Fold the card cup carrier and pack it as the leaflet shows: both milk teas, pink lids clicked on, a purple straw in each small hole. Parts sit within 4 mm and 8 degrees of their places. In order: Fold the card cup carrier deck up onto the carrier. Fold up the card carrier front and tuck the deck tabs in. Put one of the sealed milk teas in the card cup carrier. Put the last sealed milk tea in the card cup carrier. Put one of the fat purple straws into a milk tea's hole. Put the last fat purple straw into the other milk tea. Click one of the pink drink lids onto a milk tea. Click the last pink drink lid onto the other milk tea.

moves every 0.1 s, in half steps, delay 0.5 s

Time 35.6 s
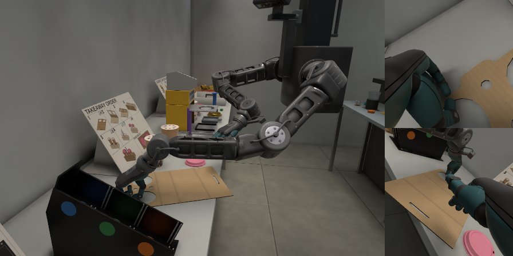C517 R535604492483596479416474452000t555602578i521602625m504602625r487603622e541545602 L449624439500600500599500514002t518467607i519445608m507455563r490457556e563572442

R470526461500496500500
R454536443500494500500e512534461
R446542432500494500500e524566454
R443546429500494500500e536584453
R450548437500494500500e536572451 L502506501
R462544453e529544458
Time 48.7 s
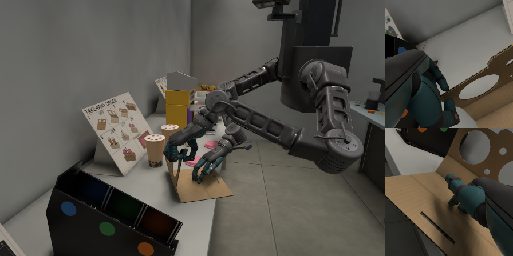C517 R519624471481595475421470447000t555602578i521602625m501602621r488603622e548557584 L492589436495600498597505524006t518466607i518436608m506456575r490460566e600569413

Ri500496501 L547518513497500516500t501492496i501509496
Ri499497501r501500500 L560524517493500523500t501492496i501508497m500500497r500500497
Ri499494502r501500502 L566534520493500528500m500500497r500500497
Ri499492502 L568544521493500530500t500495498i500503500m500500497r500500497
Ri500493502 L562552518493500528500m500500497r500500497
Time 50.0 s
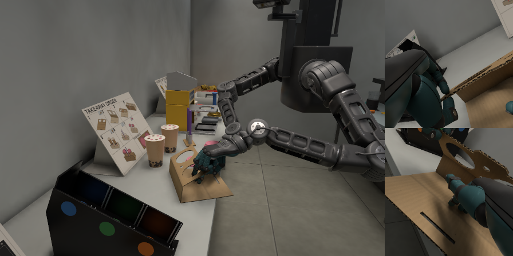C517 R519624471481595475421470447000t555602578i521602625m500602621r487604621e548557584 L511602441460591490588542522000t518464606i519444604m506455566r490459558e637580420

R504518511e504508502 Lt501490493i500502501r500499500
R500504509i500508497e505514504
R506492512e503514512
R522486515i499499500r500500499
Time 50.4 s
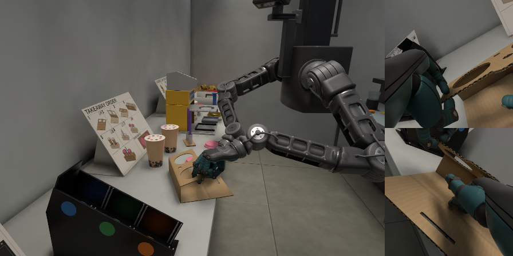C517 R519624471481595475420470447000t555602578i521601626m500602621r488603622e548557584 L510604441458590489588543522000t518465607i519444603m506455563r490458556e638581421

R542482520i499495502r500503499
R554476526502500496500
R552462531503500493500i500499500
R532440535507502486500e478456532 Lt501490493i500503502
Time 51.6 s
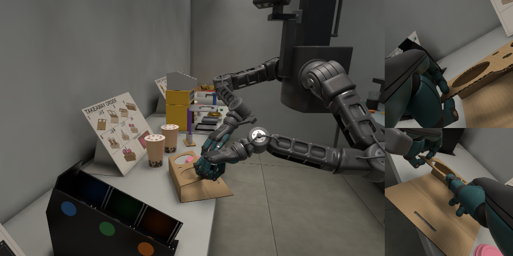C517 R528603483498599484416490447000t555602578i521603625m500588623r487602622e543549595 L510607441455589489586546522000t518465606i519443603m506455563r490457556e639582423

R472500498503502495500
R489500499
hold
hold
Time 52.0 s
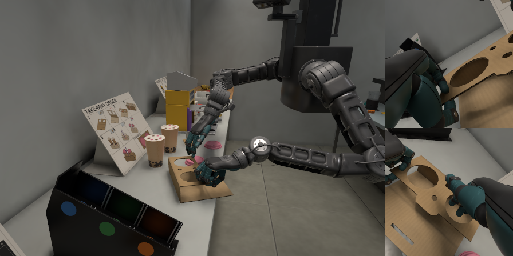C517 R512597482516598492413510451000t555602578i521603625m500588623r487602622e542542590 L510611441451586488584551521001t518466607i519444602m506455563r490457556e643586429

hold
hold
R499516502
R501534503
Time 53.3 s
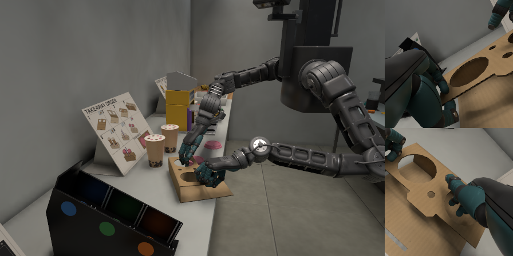C517 R508608481520598494414515452000t555602578i521603625m500588623r487602622e544546584 L510611441451586488584550521001t518466608i519444602m506455563r490457556e642586429

R506526512
R506524512r501501500
Rt499499502
Rr500502501
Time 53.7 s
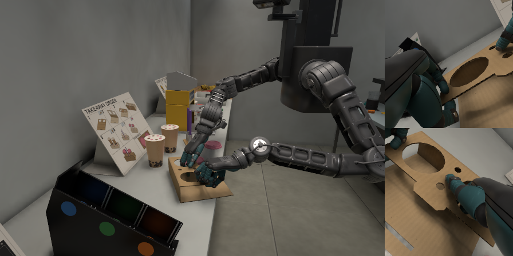C517 R509615480520598494414514452000t555602578i521603625m500588623r487602622e546552583 L510611441451586488584550521001t518466608i519444602m506455563r490457556e642586429

hold
Rt499499503 L502502501
Rr499502501 L500512500
L500522500
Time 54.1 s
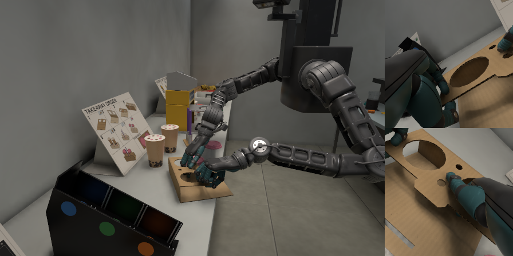C517 R509617480517598492413511451000t556603576i521603625m500588623r488602621e547554584 L510612441451586488584550521001t518467609i520445602m506455563r490457556e643587429

Rt501501498r499500500 L502514501
Rr498500499 L505500503
Rt500501498 L505486503
Rr497500499 L505484503
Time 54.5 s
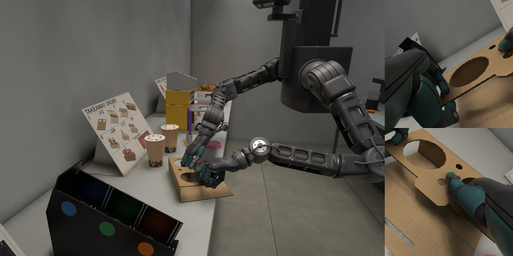C517 R510617480516598492413510451000t555603575i521603625m501588623r488603622e546554585 L510612441451586488584550521001t518466609i519445602m506455563r490457556e643587429

Rr497500501 L505490503
Rr496500502
Rr497497503 Lt501487492i500505501
Rt499500501r498495504
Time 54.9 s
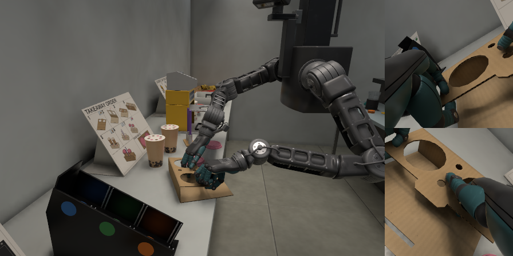C517 R510617480516598492413510451000t556603575i521603625m501588623r488603621e546554585 L510613441451586488584551521002t518466609i520445602m506455563r490457556e643587430

Rt500501500r499496503
hold
Rt500501498r500498501 L508504502
L508504502
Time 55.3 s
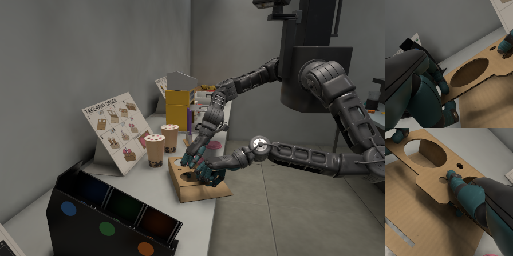C517 R510617480516598491414510451000t557604573i521603625m500588623r487603621e546555585 L510611441451586488584550521001t518466609i519444603m506455563r490457556e643586429

hold
Rr499502497
Rt500500501r499506496
Rt499499502r498507495
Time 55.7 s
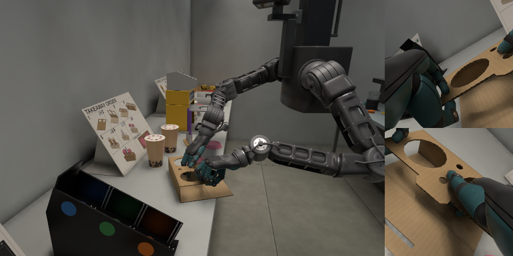C517 R509617480515598492413509451000t556605573i521603625m500587623r487602623e546554585 L510610441451586488584551521001t518466609i519445603m506455563r490457556e643586429

Rr498505498 Lt500494496i500502500
Rr498503500 Lt500500499i500500501
Rt497500502r500496504 Lt500502499i500498500
Rr501493505 Lt500504500i499495501
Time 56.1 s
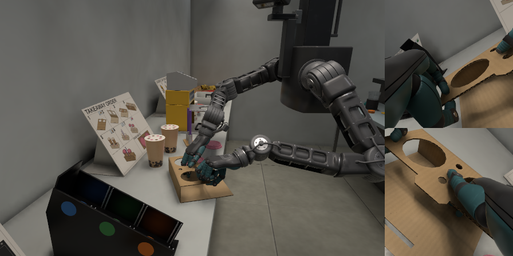C517 R509617480515599492413510451000t557605571i521603625m501588623r488602622e546554585 L511610441451586488584550521001t518466609i519445603m506455563r490457556e643586429

Rt496501501r502493504 Lt499511498i498486502m500501503r500501503
Lt499513496i497479503m500501507r500502506
Lt499511498i498486503m500502507r500503507
Lt499504499i499494502m500500506r500502506
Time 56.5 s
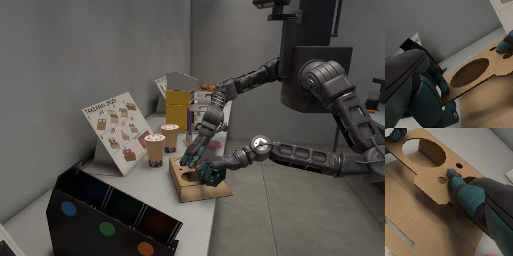C517 R510618480517598492413511451000t558604571i521603625m500588622r486607618e547555585 L511610441451586488584550521002t518467609i519445603m506455563r490457556e643586429

Lm500500505r500501504
Lt500499500i500501501
L505500503
L509500504t500499500r500500501
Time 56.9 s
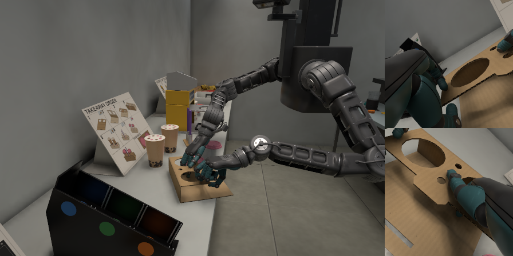C517 R509617481516598492413510451000t557604571i521603625m500588623r487606621e546554585 L511610441452587488584550521018t517477608i518432605m506456566r490458559e643586429

L512500503
L512498503
L511496505
L511496505
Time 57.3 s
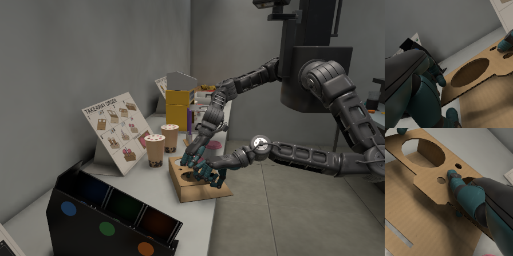C517 R509617481516598492413510451000t557604571i521603625m500588623r488606621e546554585 L511610441452587488584550521025t516481607i517426607m506457573r490460565e643586428

L516492508e512492497
L525486512e520486496
L537490529501504498500e527486499
L547504546500508496500
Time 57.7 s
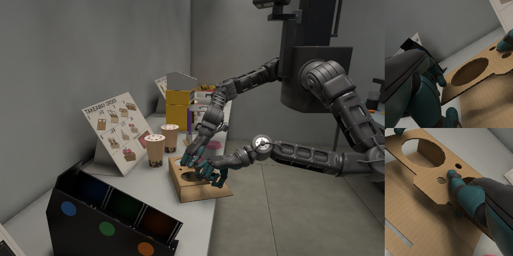C517 R509617481516598492413510451000t557604571i521603625m500588623r488606621e546554585 L512610442452587488584550521024t516480607i517426608m506457574r490460566e645586429

L557516562501512494500
L563522572502514492500
L559534568502512492500
L545552554501510494500
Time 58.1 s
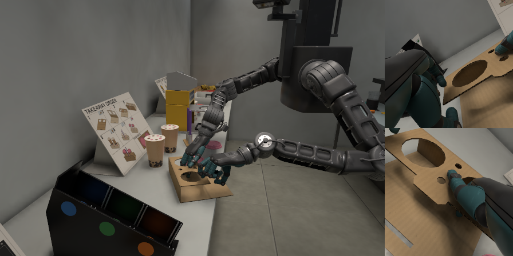C517 R509617481516598492413510451000t557604571i521603625m500588623r488606621e546554585 L515608443452587488584550521024t516480607i517426608m506457574r490460566e647584428

L526568534502508496500
L508576515501506498500e505510518
L487562500e484514506
L469536492e465518495
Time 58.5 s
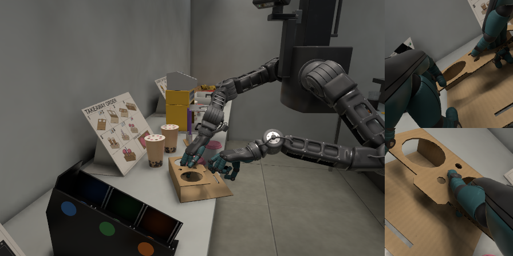C517 R509617481516598492413510451000t556604571i521603625m500587623r488606621e546554585 L526609455454588492587547515024t516480607i517426608m506457574r490460566e655582431

L460512490e459516487
L465506490e461512484
L477506493e472508489
Li499498502e485504495
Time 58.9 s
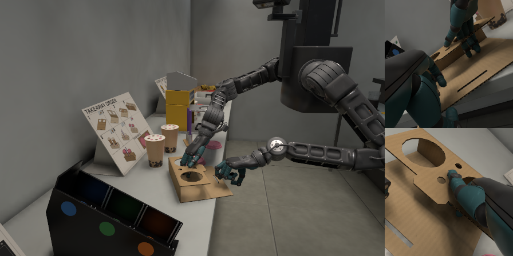C517 R509617481516598492413510451000t556605571i521603625m500588623r488606621e546554585 L532622462456590495589544510024t516480607i517426608m506457574r490460566e660583437

hold
hold
L502502501i499498502
R506518507501500489500 L504486502
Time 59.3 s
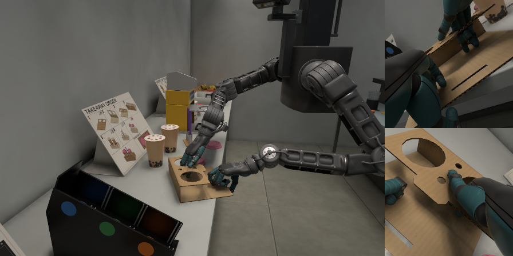C517 R509617481515598492413510451000t556605571i521603625m500587623r488606621e546554585 L524626461455589495589545510023t516480607i517427606m506457574r490460566e654586435

R506518507499500488500 L503466504501498498500i499498502
Rr500497500 L495444502501496498500i500500501
Rr500495501 L483432499i500501499
Rr500492501 L469430494500502500500
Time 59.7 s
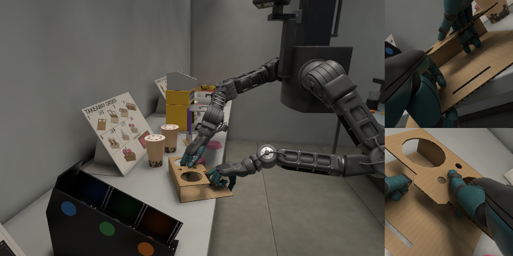C517 R509617481515598492413510451000t556605571i521603625m500587623r488606621e546554585 L523626460455589495589545510023t516480607i517427607m506457574r490460566e652587434

Rr500489502 L461438495500510500500
Rr500487503 L459452494500514500500t500498498
Rr500487504 L467468495500512500500t501497498
L483482499500508500500t501497497
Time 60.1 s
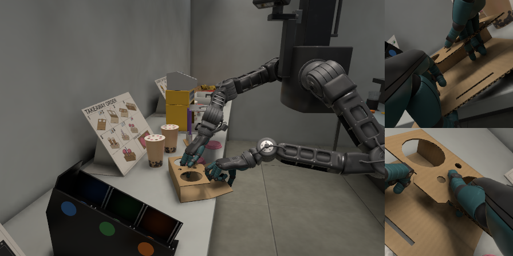C517 R509617481517598491413510451000t555605571i521603625m500588623r488606621e546555585 L522618460457590495589544511025t516481607i516425609m506457574r490460566e651586432

Rr500497502
Rr501496502 Lt501497498
R509520509r501495502 Lt501497498
Rr501492502 L499500502
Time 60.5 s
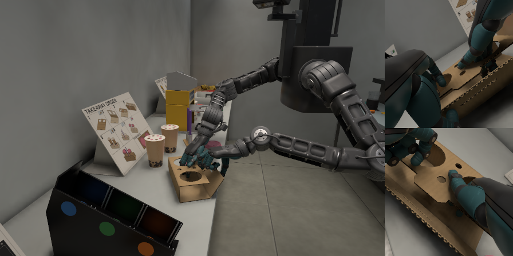C517 R509617480516598490413510451000t555605571i521603625m500588623r487605620e546555585 L515608459456590497590544505026t516482608i516426608m506457574r490460566e641582424

Rr501489502 L494496499500504500500
Rr500486502 L487494498500506500500
L483492499500508500500
L483492499500508500500
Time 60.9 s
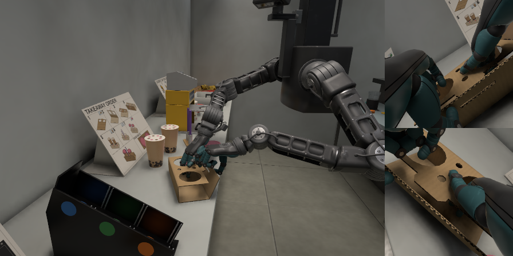C517 R509617481517598490413510451000t555605571i521603625m500588623r487606621e546555585 L513606459456590498590544503024t517480606i516426608m506457574r490460566e639580421

L489494499
R510520507506502492500 L494498499t499499500
R510520507508502493500
hold
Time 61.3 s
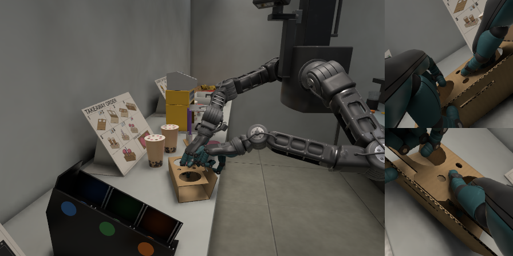C517 R509617481516598490413510451000t555605571i521603625m500588623r488605621e546555586 L512606458456590499590544501023t518480605i516426608m506457574r490460566e637578419

R510518507508502493500 L500502500501502498500
L498502499t498499499
L496502498500502500500
R507518508502500490500r500498501 L494502499
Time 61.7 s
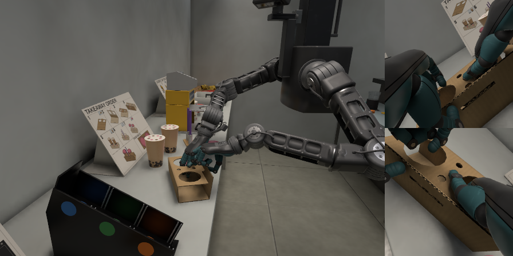C517 R509617481516598491413510451000t554606571i521603625m500588623r488605621e546555585 L509604458456590501590544498023t519480606i516426608m506457574r490460566e634576417

R507518508499500488500r500498502 L494500499500502500500t498499500
R506518510493500488500 L494500499500504500500
R506518510491500487500r500496503 L494500499
R506518510492500485500r501495503 L492500498
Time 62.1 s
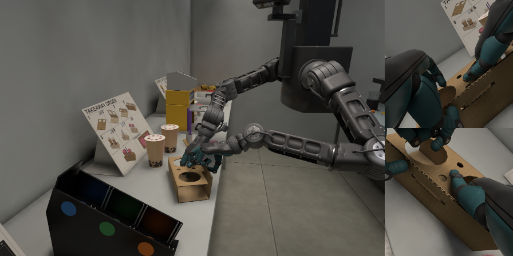C517 R509617481515599493413510451000t553606570i521603625m500588623r487603621e546554584 L509604458456590502590544497023t519480606i516426608m506457574r490460566e634576416

R506520507493500486500r500492503 L490500498
R506520507495500487500r500488503 L490502498t501499499
Rr500487502 L494502499
Rr499487502 L494502499
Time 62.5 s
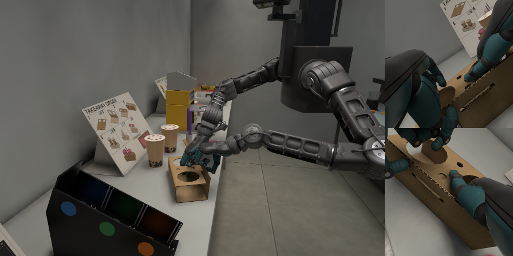C517 R509617481517598488414510451000t554605571i521603625m500588623r487605621e546555586 L507604458456590503590544495024t517480606i516426608m506457574r490460566e632575415

hold
Rr498486502
Rr498484502
Rr498483502
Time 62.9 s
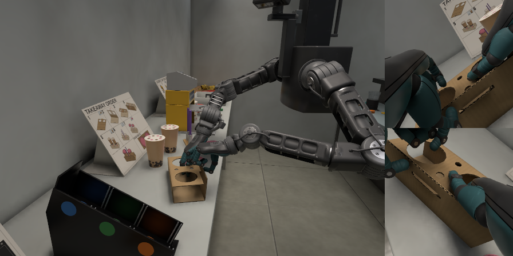C517 R509617481520597483414509450000t554605572i521603625m500588623r488606622e546556589 L505604458456590503590544495024t517480606i516426608m506457574r490460566e631574415

Rr498483503 L502504501499500497500
L501506498499500488500t500499500
Rr499487503 L501510494499502478500
Rr499488504 L499512488498502471500e454446463
Rr499490504 L500514487497500468500e451448468
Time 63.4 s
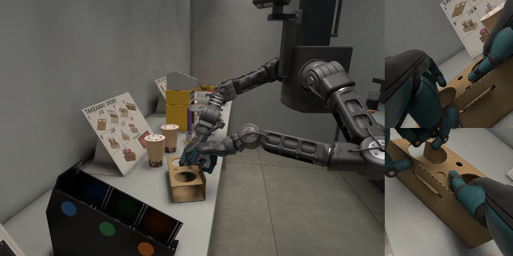C517 R508617481520596483414509450000t554605572i521603625m500588623r487604621e546557589 L505604457456590503590544495024t518480606i516426608m506457574r490460566e630574414

L502514487497498468500
Rr500491503 L502516490499496469500
Rr500491502 L502518490499494469500
Rr500491501 L504516491499494469500
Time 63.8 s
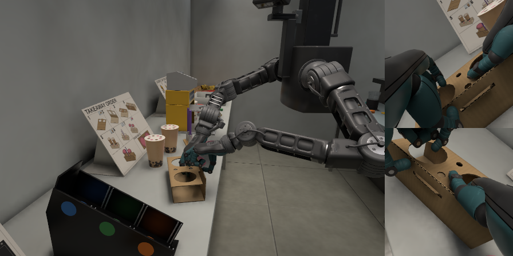C517 R508617481520596483414509449000t554605572i521603625m500588623r487603621e546557589 L505605457465594503593535494024t518480606i516426608m506457574r490460566e626571412

L503516493498494471500
Rr500492500 L503514493499494475500
Rr499492500 L504510497501496485500
Rr499492501
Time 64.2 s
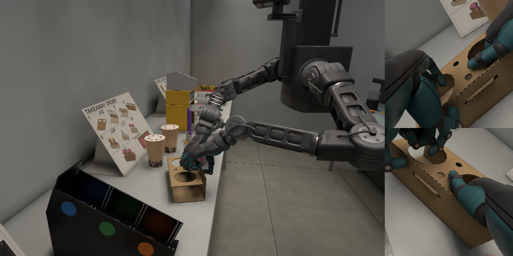C517 R508616481520596483414509450000t554605572i521603625m500587623r487603622e546556589 L505608454486599501599514495024t518480606i516426608m506457574r490460566e617563407

hold
Rr499491504
Rr498493504 Lt498499500i501505500
Rr498493504 L504506500t498500500
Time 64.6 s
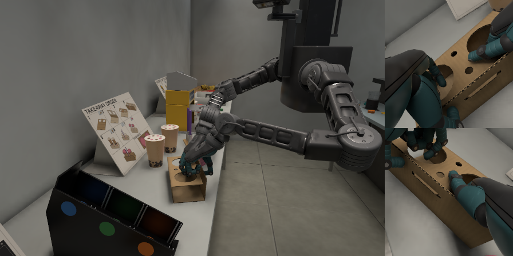C517 R508617481520596483414509450000t554605572i521603625m501588623r488603621e546556589 L506610452504600500600496499024t518480606i516426608m506457574r490460566e609564408

Rr498493504 L507510499i500505500
Rr498492504 L507510499i500505500
Rr499491503 L507506499t499501500i500505500
Rr499491502 L507504499i500505500
Rr499492500 Li500505500
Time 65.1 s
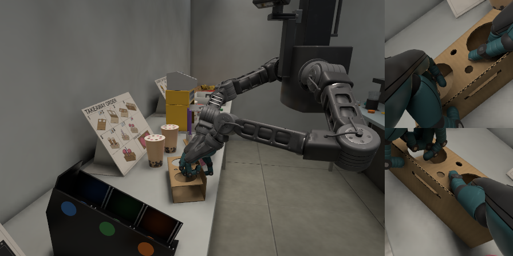C517 R508617481520596483414509450000t554605572i521603625m501588623r488604621e546556589 L506610452505600500600495500023t518480606i516427608m506457574r490460566e609565409

Rr499496499 L507502499i500505500
Rr499497499 Li500505500
Rr499495500 Li501505500
Rr499494501 Li501505500
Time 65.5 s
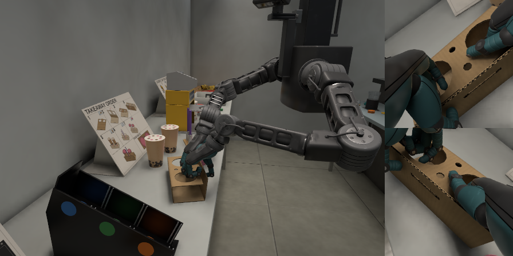C517 R509616481520596483414509450000t554605572i521603625m500587623r487604623e546556590 L507612452505600500600495500020t517481606i517434608m506457574r490460566e609564409

Rr499492503 Li501505500
Rr499492504 Li500505500
Rr499493504 Li500505500
Rr499493504 Lt499497499i500502498
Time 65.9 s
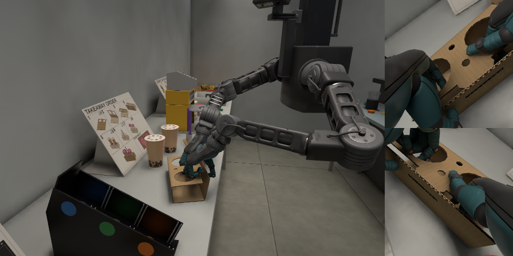C517 R509617481520596483414509450000t554605572i521603625m500588623r487604620e546556589 L508612452505600500600495500019t517482607i518439608m506457574r490460566e610564408

Rr499493504 Lt500493499i501504497m500499498r500499498
Rr499492504 Lt500490498i502506495m500500497r500500497
Rr499491503 Lt500491498i501506496m500500497
Rr500490502 Lt500490497i501507497m500500497r500500497
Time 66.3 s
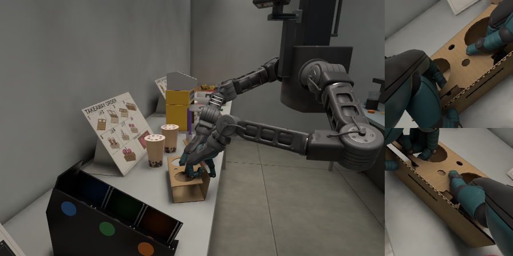C517 R509617481521596483414509450000t554605572i521603625m500588623r487604620e546557589 L508612452505600500600495500016t517482607i519445608m506457574r490460566e610564408

Rr500492501 Lt500494498i500504498
Rr500495500 Lt499501500i498491502m500500501r500500501
Rr499496499 Lt499508500i497479503m500501504r500500504
Lt499509500i497476502m500500505
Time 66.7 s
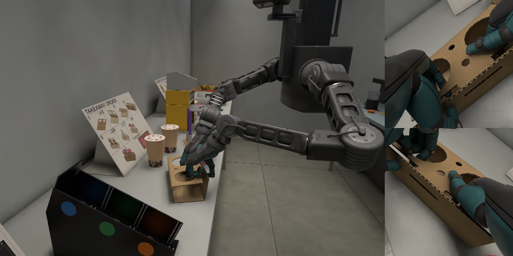C517 R509616481520596483414509450000t554605572i521603625m500587623r487604623e546556589 L508612452505600500600495500010t517477607i520449606m506456571r490460564e610564408

Rr500493500 Lt499508500i497477500m500501504
Rr500491502 Lt499505499i499489499m500500502r500500501
Rr500488504 Li500496500m500500502
L504500502i500501500
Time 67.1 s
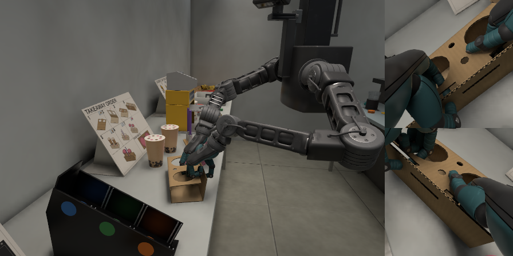C517 R508617481520596483414509450000t554605571i521603625m500588623r487604622e546556589 L508612451505600500600495500004t517472607i520450605m506456569r490460562e610564408

hold
Rr500497502 Lt499500499m500499501
Rr499495503
Rr499494504 Lt499499499
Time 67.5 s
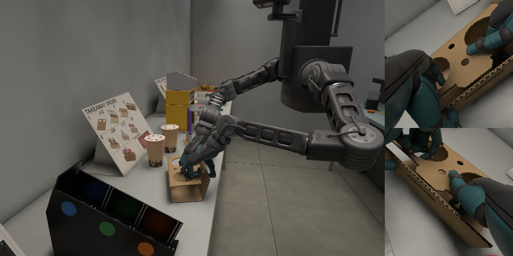C517 R509617481521596483414509450000t554605571i521603625m500588623r488605619e546557589 L508612452505600500600495500028t516483607i516423607m506457574r490460566e610564408

Rr499491504 Lm499499500
Rr499488504 L504500500m499500500
R509524504r499487503 L506498501t500499499
R511524505507500490500r499487502
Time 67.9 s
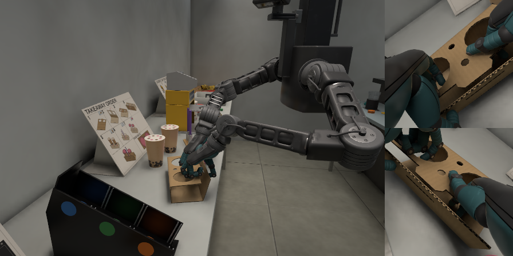C517 R508617481520596483414509450000t554605572i521603625m500587623r488605621e546556589 L508612452505600500600495500029t516484607i516424607m506457575r490460566e610564408

R514526504512500493500r499490501 L506500501t500499499
R514526504514500493500r498492501
R514526504512502493500r498492500 L504500502t500499499m501500500
R513526506512502493500r499490501
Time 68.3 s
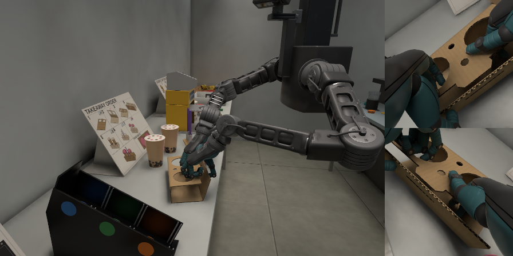C517 R508616481520596483414509450000t554605572i521603625m500587623r488605622e546556589 L508612452505600500600495500028t516483607i516424607m506456574r490460566e611563408

Rr499488502
R510522507508500493500r499486503
Rr499488504
hold
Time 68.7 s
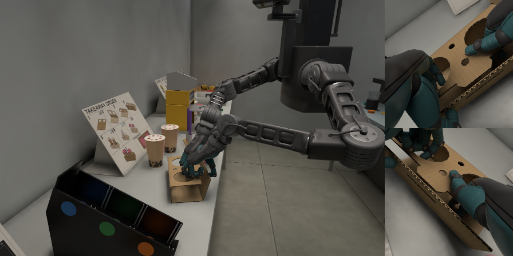C517 R509617481518597487414509450000t553606571i521603625m500588623r487604621e546555587 L508611452505600500600495500027t516482606i516424607m505456575r490460566e611563408

hold
R509522509500502487500 L499500502
R508522511496502485500 L497500501
L495500502
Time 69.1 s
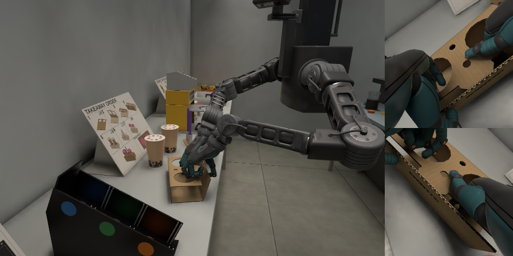C517 R509617481516598491413510451000t553606571i521603625m500588623r487605620e546554585 L508611452505600500600495500027t516482606i516424607m506456575r490460566e611563408

L495502502t499500500
L496502500
R512524508505500489500
R512524508507500490500 L499502502t500499500
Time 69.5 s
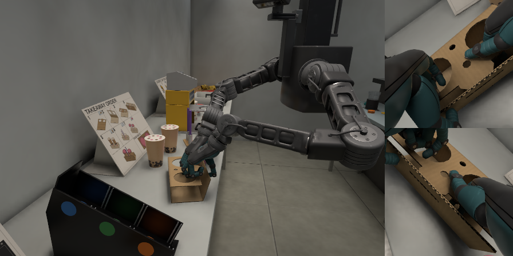C517 R509617481516598490413510451000t553606571i521603625m500588623r487605621e546554585 L508611452505600500600495500027t516482606i516424607m506456575r490460566e611563408

R512524508509502491500 Lt500499500
L500502500
R510524507507502490500 L500502500
L499502502
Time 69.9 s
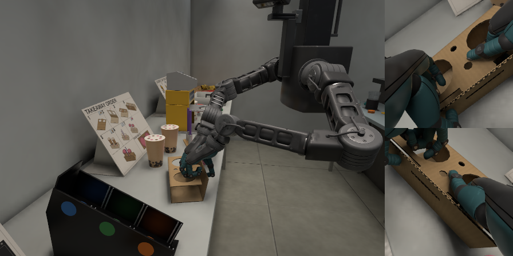C517 R509617481517598488414509451000t554605571i521603625m500588623r487605621e546555587 L507611452505600500600495500027t516482606i516424607m506456575r490460566e610564408

R509524509503500488500 L497502501
hold
R511524510
hold
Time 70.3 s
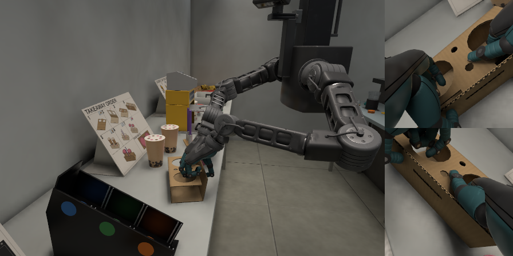C517 R509617481516598490413510451000t554606571i521603625m500588623r487605621e546554586 L506611451505600500600495499027t516482607i516424607m506456575r490460566e609564409

Rr501498501
Rr501497501
R511524510500502487500r502495501 L499504502
R508522511494502484500r502493502 L497504501
